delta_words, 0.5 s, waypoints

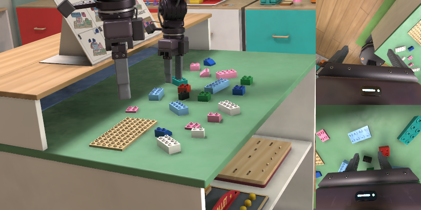R 13 457 1550, -6 99 -8, 51 11 86, 52. L -84 272 917, 0 100 0, -8 0 100, 110. Base. Camera 519, -3 33 94, 100 8 0

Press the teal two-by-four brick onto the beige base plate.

R right 15 down 15 away 119 tipaway 3 cw 32 tipright 5 L right 0 tipaway 0 B500500500
